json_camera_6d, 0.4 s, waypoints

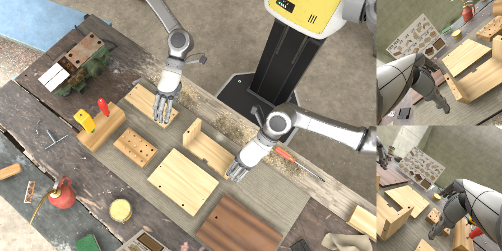R -60 -58 1158, -5 69 72, -36 66 -66, 104, tips 9 -10 133, 24 109 136, 6 113 135, -11 113 131. L 184 126 1134, -2 40 92, 68 -67 30, 103, tips 9 9 133, 25 -111 135, 7 -111 135, -11 -111 131. Base. Camera 2055, 2 -40 -92
{"right": {"position": [-0.060, -0.058, 1.158], "rotation": [0.930, 0.299, -0.215, -0.364, 0.662, -0.655], "gripper": 0.104, "thumb": [0.009, -0.010, 0.133], "index": [0.024, 0.109, 0.136], "middle": [0.006, 0.113, 0.135], "ring": [-0.011, 0.113, 0.131]}, "left": {"position": [0.184, 0.126, 1.134], "rotation": [-0.731, -0.632, 0.257, 0.682, -0.666, 0.301], "gripper": 0.103, "thumb": [0.009, 0.009, 0.133], "index": [0.025, -0.111, 0.135], "middle": [0.007, -0.111, 0.135], "ring": [-0.011, -0.111, 0.131]}, "base": [0.000, 0.000, 0.000]}

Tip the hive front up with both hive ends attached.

{"right": {"position": [-0.061, -0.059, 1.158], "rotation": [0.930, 0.299, -0.214, -0.363, 0.662, -0.655], "gripper": 0.104, "thumb": [0.009, -0.010, 0.133], "index": [0.025, 0.112, 0.135], "middle": [0.007, 0.113, 0.135], "ring": [-0.011, 0.113, 0.131]}, "left": {"position": [0.116, 0.077, 1.174], "rotation": [-0.772, -0.588, 0.241, 0.635, -0.704, 0.316], "gripper": 0.104, "thumb": [0.009, 0.009, 0.133], "index": [0.025, -0.111, 0.136], "middle": [0.007, -0.111, 0.135], "ring": [-0.011, -0.111, 0.131]}, "base": [0.000, 0.000, 0.000]}
